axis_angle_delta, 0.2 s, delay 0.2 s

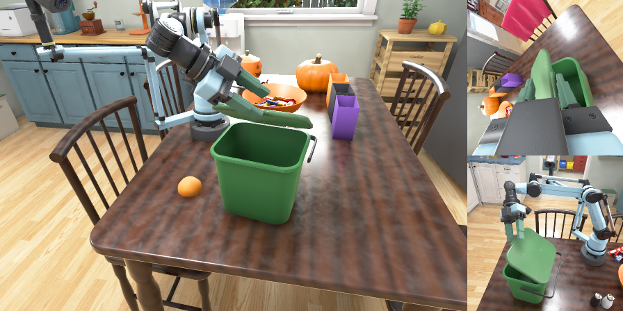R 467 -134 1064, 37 70 -61, 47 -71 -52, 43. Camera 901 -479 1296, -70 46 -54, 56 83 -3

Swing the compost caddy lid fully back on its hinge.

position: -4.9 7.5 6.6; rotation: -0.93 -0.36 0.08 25.4; gripper: 2.6
